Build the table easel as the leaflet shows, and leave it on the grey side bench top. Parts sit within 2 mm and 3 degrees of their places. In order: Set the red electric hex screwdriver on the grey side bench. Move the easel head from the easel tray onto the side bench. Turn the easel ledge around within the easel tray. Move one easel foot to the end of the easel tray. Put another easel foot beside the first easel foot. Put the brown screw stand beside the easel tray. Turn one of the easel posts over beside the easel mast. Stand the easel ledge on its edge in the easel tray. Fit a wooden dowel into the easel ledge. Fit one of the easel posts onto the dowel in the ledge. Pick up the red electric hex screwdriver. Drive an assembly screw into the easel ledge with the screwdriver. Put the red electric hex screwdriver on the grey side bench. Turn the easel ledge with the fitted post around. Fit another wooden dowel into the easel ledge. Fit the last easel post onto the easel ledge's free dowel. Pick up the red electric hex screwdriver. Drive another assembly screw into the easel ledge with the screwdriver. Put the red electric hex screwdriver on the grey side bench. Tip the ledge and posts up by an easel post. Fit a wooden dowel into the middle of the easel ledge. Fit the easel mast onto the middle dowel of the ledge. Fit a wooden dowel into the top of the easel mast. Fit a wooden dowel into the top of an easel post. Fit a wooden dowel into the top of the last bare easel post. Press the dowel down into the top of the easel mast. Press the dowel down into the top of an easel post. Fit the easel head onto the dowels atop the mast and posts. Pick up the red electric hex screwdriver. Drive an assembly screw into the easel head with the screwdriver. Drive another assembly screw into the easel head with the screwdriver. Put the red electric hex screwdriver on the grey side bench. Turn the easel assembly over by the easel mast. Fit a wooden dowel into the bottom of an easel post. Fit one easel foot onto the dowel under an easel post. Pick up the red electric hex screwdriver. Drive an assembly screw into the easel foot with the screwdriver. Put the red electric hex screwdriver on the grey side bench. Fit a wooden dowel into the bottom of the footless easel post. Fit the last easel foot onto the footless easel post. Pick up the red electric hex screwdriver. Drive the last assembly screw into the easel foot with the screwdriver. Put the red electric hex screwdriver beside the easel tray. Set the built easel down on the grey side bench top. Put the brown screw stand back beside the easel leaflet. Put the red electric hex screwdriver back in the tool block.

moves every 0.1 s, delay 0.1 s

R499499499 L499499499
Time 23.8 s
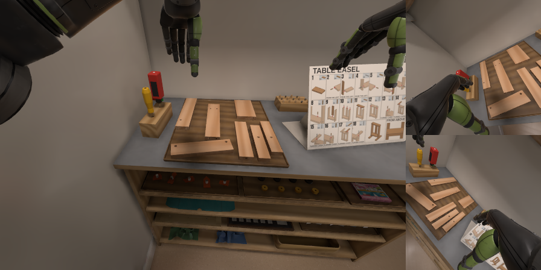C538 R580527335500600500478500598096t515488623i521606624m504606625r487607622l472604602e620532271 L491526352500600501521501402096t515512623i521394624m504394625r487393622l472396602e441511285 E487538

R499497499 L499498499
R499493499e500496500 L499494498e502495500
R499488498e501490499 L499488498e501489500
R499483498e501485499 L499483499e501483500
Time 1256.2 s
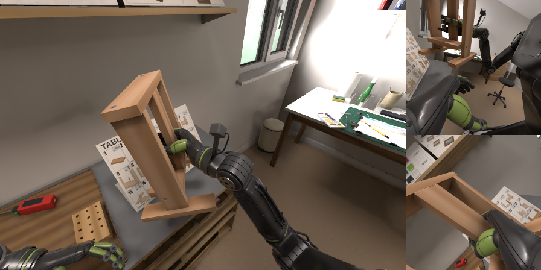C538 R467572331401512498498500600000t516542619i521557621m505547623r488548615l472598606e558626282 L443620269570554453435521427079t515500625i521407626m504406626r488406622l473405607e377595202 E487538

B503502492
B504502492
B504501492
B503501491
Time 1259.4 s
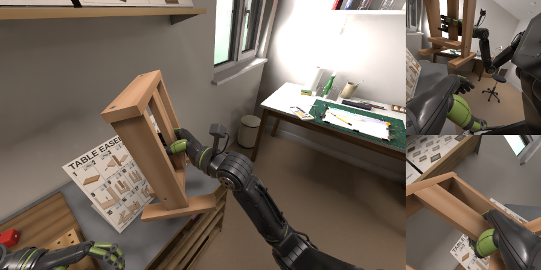C538 R466571331401512498498499600000t516542619i521557621m505547622r488548615l473598606e557626283 L443620269570554453435521427079t515500625i521407626m504406626r488406622l473405607e376595203 E487538

B513506468
B508504481
hold
hold
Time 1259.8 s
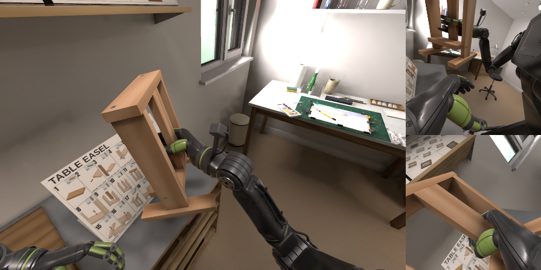C538 R467572330401512498498500600000t516542619i521557621m505547622r488548615l473598606e559625280 L443620268570553453435521427079t515500625i521407626m504406626r488406622l473405607e378595200 E487538

hold
Rl500497501
hold
hold
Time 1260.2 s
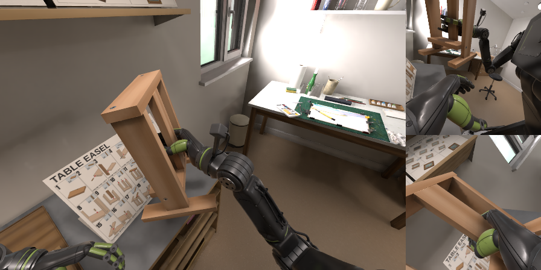C538 R466572331401512498498499600000t515542619i521557621m505547622r488548615l473596606e558626282 L443620269570554453435521427079t515500625i521407626m504406626r488406622l473405607e377595203 E487538

Rl501489504
hold
hold
Rm500497498r501499500l501497501
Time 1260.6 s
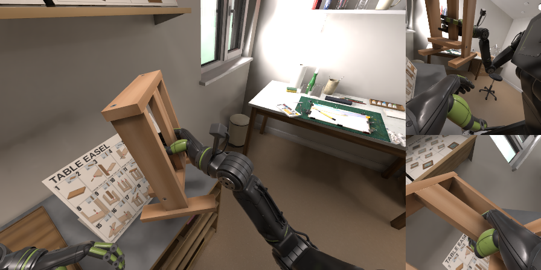C538 R467572331401512498498499600000t516542619i521557621m505547622r488548615l472589609e558626282 L443620269570554453435521427079t515500625i521407626m504406626r488406622l473405607e377595202 E487538

hold
E507500
Rm500499500l502498501 E530502
E562504
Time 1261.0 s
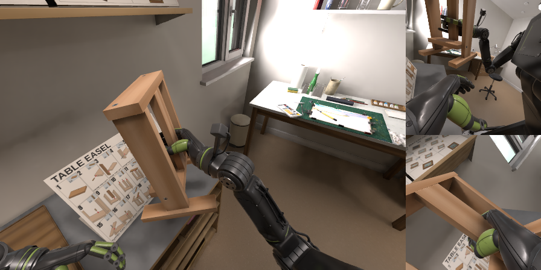C538 R470572332401512501501500600000t516541619i521557621m504546622r489548615l472592608e560625280 L445620271568554450432521430079t515500625i521407626m504406626r488406622l473405607e376595207 E489538

Rl502500500 E592506
Rm500499499l501499500 E607507
E602507
Rl501500500 E577505
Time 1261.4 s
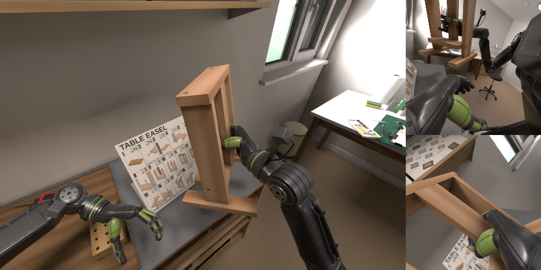C540 R515571334410512541542499591000t516542619i521557621m504546622r489548615l473592608e576625250 L467619289542554427410521463079t515500625i521407626m504406626r488406622l473405607e378595258 E513539

Rl501495502
Rm500499500l501495502
Rm501500500l501500500
Rl501500500
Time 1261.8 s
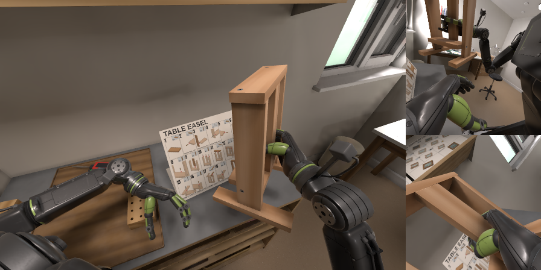C540 R531571331417512555555500584000t516542619i521557621m504547622r489548615l473593608e579625238 L476619293531554421405521477079t515500625i521407626m504406626r488406622l473405607e384594276 E522540

hold
Rm499498498l501500500
hold
R505499500m500499499
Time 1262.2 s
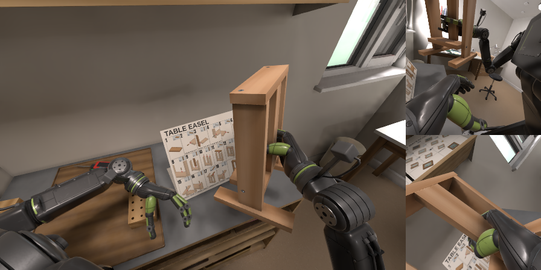C540 R531571331417512555555500584000t516542619i521557621m504546621r489548615l473596606e579625238 L477619293531554421405521477079t515500625i521407626m504406626r488406622l473405607e384594276 E522540

R513502503501500500500m500501501l501500500
R523507507502500501500
R533511510502500502500
R539515513502499502500
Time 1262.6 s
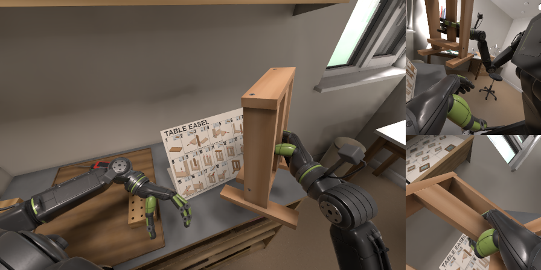C540 R540575334417509555555499584000t516542619i521557621m504548622r489548615l474598606e584624233 L477619293531554421405521477079t515500625i521407626m504406626r488406622l473405607e384594276 E522540

R542516514503499502500t502522491i500491497m500499499l500499500
R543515514504500502500
R542514514504500502500
R541514514503500502500i499492498m500499500l500498501
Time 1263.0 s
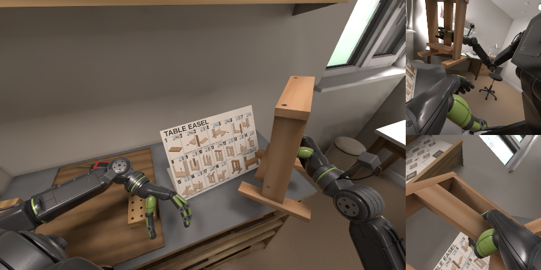C540 R558583342416502554554496584000t516542619i522557621m504547622r489548615l473597606e596618227 L476619293531554421405521477079t515500625i521407626m504406626r488406622l473405607e384594276 E522540

R538513512503501502500
R537512512503501502500t502523490m501497498r499500500l499498501e512489501
R537514514502500502500e491505509
R535517516502500503500e477514517
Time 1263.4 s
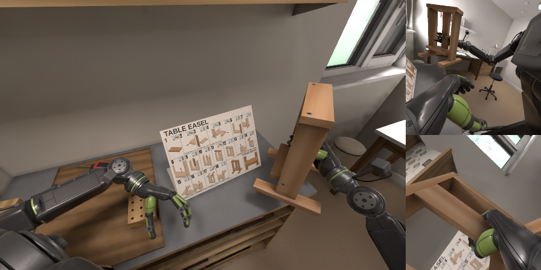C540 R575590348416496554554495584000t516542619i521557622m505546621r489548615l472596607e600615228 L476619293531554422405521477079t515500625i521407626m504406626r488406622l473405607e384594276 E522540

R524520517502500502500e476512520
R512520517i499490497m500497498e480507521
R501519516501500500500e483504520
R495518515e484502518
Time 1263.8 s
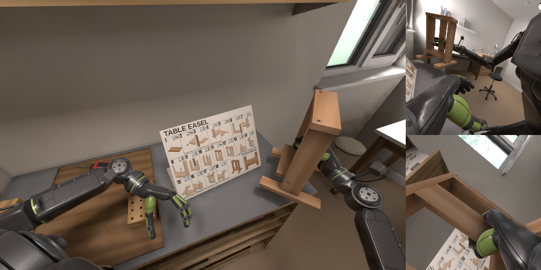C540 R581600356416491554554494584000t516542619i521558622m505546621r488548615l472596607e590619236 L476619293531554421405521477079t515500625i521407626m504406626r488406622l473405607e384594275 E522540

R492517514e485500517
R491516513m500496498e486499516
R492515511e489499514
R493512510e494497512
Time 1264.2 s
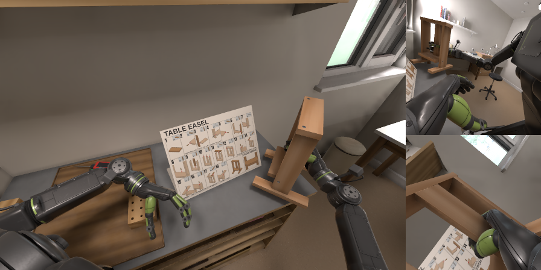C540 R578609362416491554554494584000t516542619i521558622m505545621r488548615l472596607e583620243 L476619293531554421405521477079t515500625i521407626m504406626r488406622l473405607e384594275 E522540

R495507506e498496509
R497503503e499497506
Rm500496497l502498501e501498504
hold
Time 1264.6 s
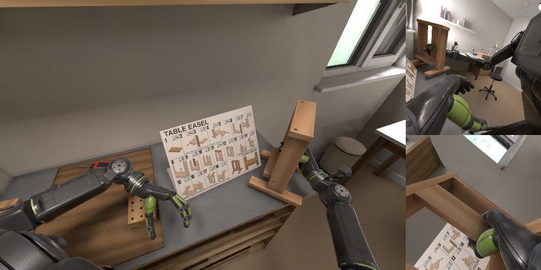C540 R577612365416491554554494584000t516542619i521558622m505545621r488548615l472596607e581620246 L476619293531554421405521477079t515500625i521407626m504406626r488406622l473405607e384594275 E522540

hold
hold
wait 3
R497499501500501500500t501523490m500496496l501499500
R493501504
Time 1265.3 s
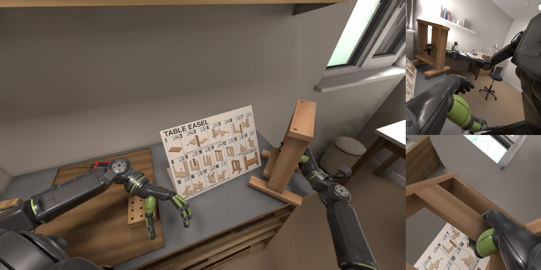C540 R577612365416491554555494584000t516542619i521558622m505545620r488548615l473596607e581620246 L476619293531554421405521477079t515500625i521407626m504406626r488406622l473405607e384594275 E522540

R491503505500501499500m501496497l501501500
R491502505500502499500m501498499l501490503
R492503505m501497498
R492503504500501500500m500495496l500492503e495499506
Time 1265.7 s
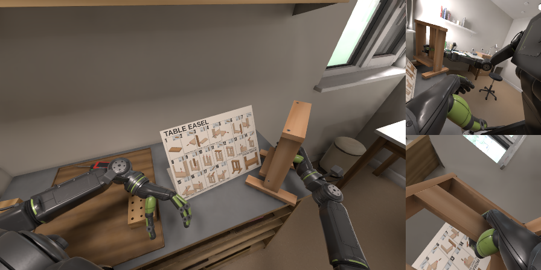C540 R573615367418490556557494582000t516542619i521558622m505545620r488548615l473591608e577620248 L476619293531554421405521477079t515500625i521407626m504406626r488406622l473405607e384594275 E522540

R495500502e497499505
R497499501e498499503
Rm500495497l501498501e500498502
R500497499
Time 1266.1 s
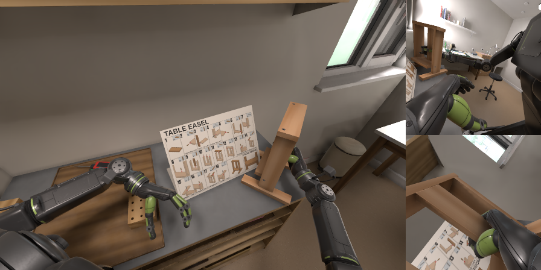C540 R571616369418489556557494582000t516542619i520558622m505544619r488548615l472590609e575620249 L476619293531554421405521477079t515500625i521407626m504406626r488406622l473405607e384594275 E522540

hold
Rm501499499l502498500
hold
R500499498
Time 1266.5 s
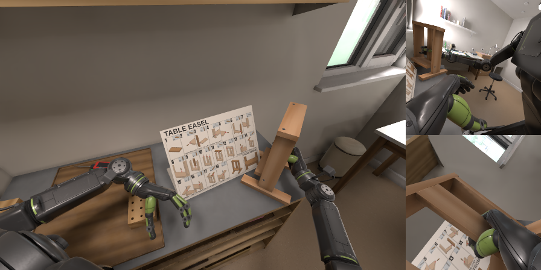C540 R571616369418489556557494582000t516542619i520557622m505544619r488548615l472591608e575620250 L476619293531554421405521477079t515500625i521407626m504406626r488406622l473405607e384594275 E522540

R500500498m500495496r500506505l502500500
R500502498
R500502499
R500502499m500496498r500498499l502500500
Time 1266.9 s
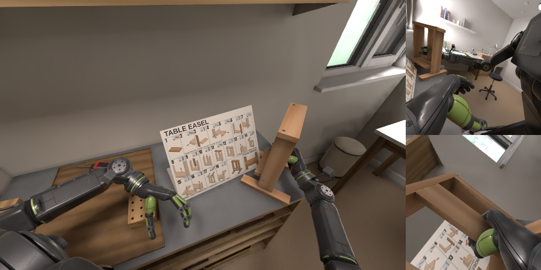C540 R571617369418489556557493582000t517542619i521557622m505543618r488553620l473593608e574620250 L476619293531554421405521477079t515500625i521407626m504406626r488406622l473405607e384594276 E522540

R500504499498501499500m500497498r500496498l501500500
R501497499499500499500
hold
R501497500
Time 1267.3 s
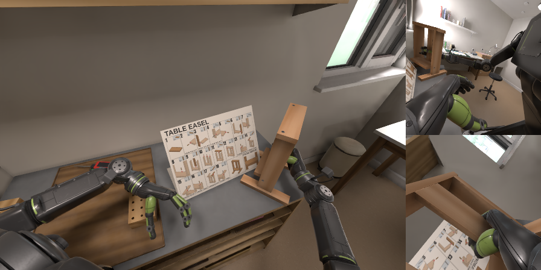C540 R571618369418490556557493582000t516542619i521557622m505543618r488550618l473595607e575620250 L477619293531554421405521477079t515500625i521407626m504406626r488406622l473405607e384594276 E522540

hold
Rm500498499r500498499l500499500
hold
R500497499499500500500
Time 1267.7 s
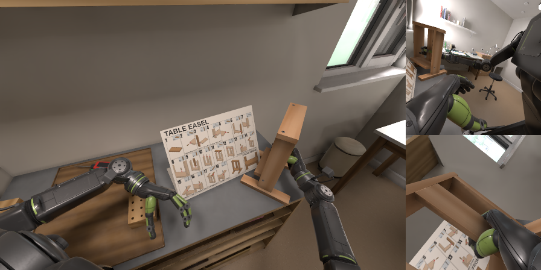C540 R571617369418490556557493582000t516542619i521557622m504543618r488549618l473595607e574620250 L476619293531554421405521477079t515500625i521407626m504406626r488406622l473405607e384594276 E522540

R500498499498501500500t500523491r500498499l500498501
R500500499
hold
hold
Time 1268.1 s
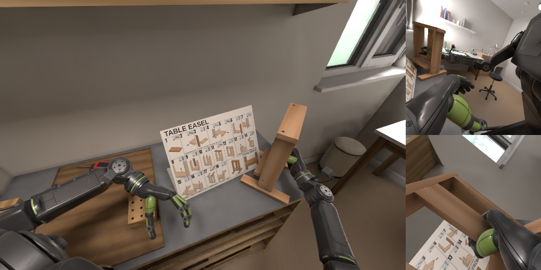C540 R571617369418490557558493581000t516541619i521557622m504543618r488548617l472595607e574620250 L476619293531554421405521477079t515500625i521407626m504406626r488406622l473405607e384594276 E522540

Rt501524490i500491498m501499500l501499500
R501500499499500500500
hold
Ri500490497m500497498r500498499l500498501
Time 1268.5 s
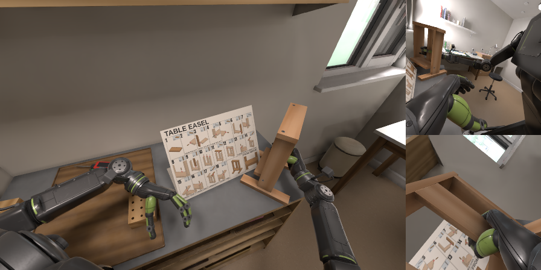C540 R571618369418490557557493582000t517541619i521558622m505544619r488547616l473594607e574620250 L477619293531554421405521477079t515500625i521407626m504406626r488406622l473405607e384594276 E522540

hold
R500501499
R500503499
R501504499499501500500
R501504499499503500500
R501504500499503501500
